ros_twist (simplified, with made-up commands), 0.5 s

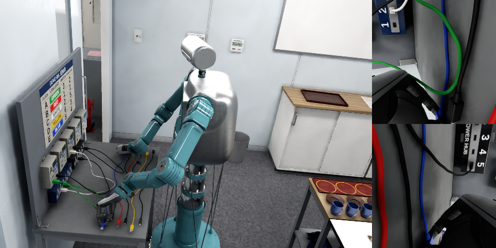R 429 -121 12, -1 -74 -67, 100 -1 0, 2, tips 15 35 123, 16 59 124, 7 45 63. L 425 463 13, -1 74 -67, -100 -2 0, 2, tips 15 -35 124, 16 -59 126, 7 -44 66. Base. Camera 157 1579 1138, -4 -89 -46, -99 -1 10

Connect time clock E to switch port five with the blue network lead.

right_twist: {linear: {x: 0.000, y: 0.001, z: 0.050}, angular: {x: 0.00, y: 0.00, z: 0.00}}
right_gripper: {position: 0.000}
right_thumb: {thumb_x: -0.002, thumb_y: -0.016, thumb_z: 0.006}
right_index: {index_x: -0.002, index_y: 0.017, index_z: 0.007}
right_middle: {middle_x: 0.000, middle_y: 0.002, middle_z: -0.002}
left_twist: {linear: {x: -0.001, y: 0.000, z: 0.049}, angular: {x: 0.00, y: 0.00, z: 0.00}}
left_gripper: {position: 0.000}
left_thumb: {thumb_x: -0.002, thumb_y: 0.019, thumb_z: 0.008}
left_index: {index_x: -0.004, index_y: -0.017, index_z: 0.009}
left_middle: {middle_x: 0.000, middle_y: -0.002, middle_z: -0.005}
cmd_vel: {linear: {x: 0.000, y: 0.000}, angular: {z: 0.000}}
